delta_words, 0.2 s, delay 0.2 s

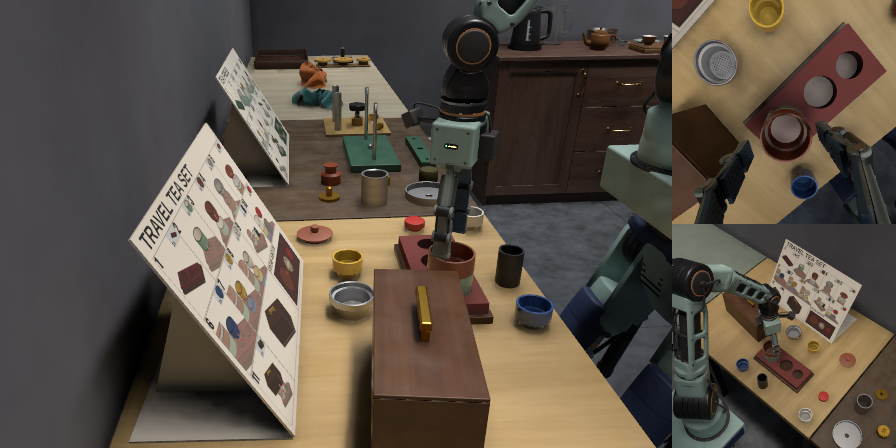R 173 391 788, -1 100 0, 43 0 90, 85. Base. Camera 518, 0 43 90, 100 0 0

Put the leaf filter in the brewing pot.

R left 67 up 25 near 2 cw 1 open 5
